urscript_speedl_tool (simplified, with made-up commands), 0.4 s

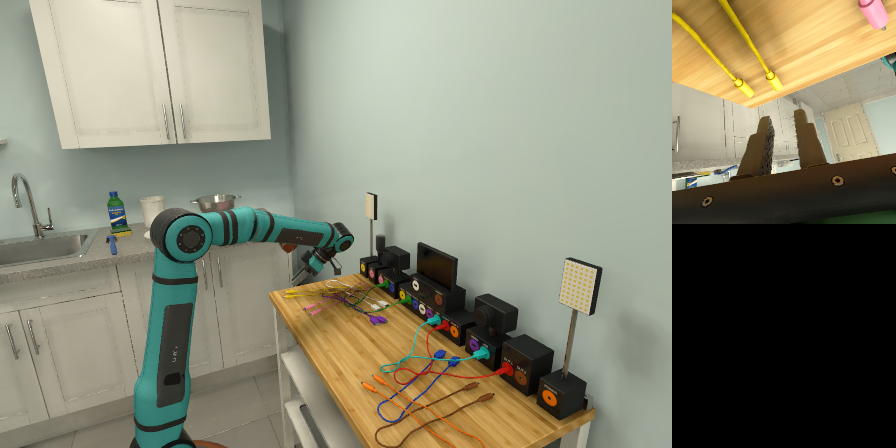R -160 553 1223, -72 69 -6, 8 0 -100, 22. Camera 1482, -1 27 96, 100 3 0

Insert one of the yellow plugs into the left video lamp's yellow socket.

speedl(in_tool([0.014, -0.004, 0.018, -0.02, 0.00, -0.02]), a=5)
rq_move(204)
